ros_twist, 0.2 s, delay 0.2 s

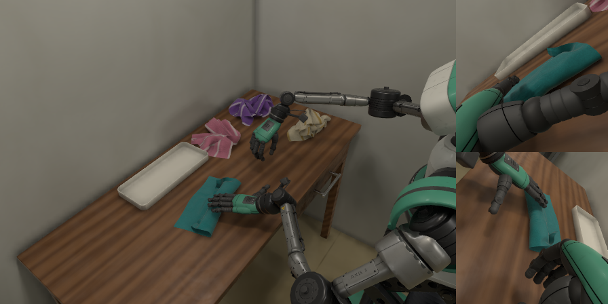R 620 -112 862, 0 -1 -100, 31 95 -1, 32, tips 15 23 124, 21 70 125, 4 71 125, -12 71 122, -27 72 109. L 594 135 775, 31 6 -95, -94 -16 -31, 96, tips 122 -2 32, 27 -143 97, 4 -153 102, -18 -144 98, -40 -123 85. Base. Camera 132 814 1708, 46 -64 -62, -83 -56 -4

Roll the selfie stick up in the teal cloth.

right_twist: {linear: {x: 0.000, y: 0.000, z: 0.000}, angular: {x: 0.00, y: 0.00, z: 0.00}}
right_gripper: {position: 0.032}
right_thumb: {thumb_x: 0.000, thumb_y: 0.000, thumb_z: 0.000}
right_index: {index_x: 0.000, index_y: 0.000, index_z: 0.000}
right_middle: {middle_x: 0.000, middle_y: 0.000, middle_z: 0.000}
right_ring: {ring_x: 0.000, ring_y: 0.000, ring_z: 0.000}
right_little: {little_x: 0.000, little_y: 0.000, little_z: 0.000}
left_twist: {linear: {x: 0.005, y: -0.003, z: -0.013}, angular: {x: 0.02, y: -0.04, z: 0.00}}
left_gripper: {position: 0.096}
left_thumb: {thumb_x: 0.000, thumb_y: 0.000, thumb_z: 0.000}
left_index: {index_x: 0.000, index_y: 0.000, index_z: 0.000}
left_middle: {middle_x: 0.000, middle_y: 0.000, middle_z: 0.000}
left_ring: {ring_x: 0.000, ring_y: 0.000, ring_z: 0.000}
left_little: {little_x: 0.000, little_y: 0.000, little_z: 0.000}
cmd_vel: {linear: {x: 0.000, y: 0.000}, angular: {z: 0.00}}
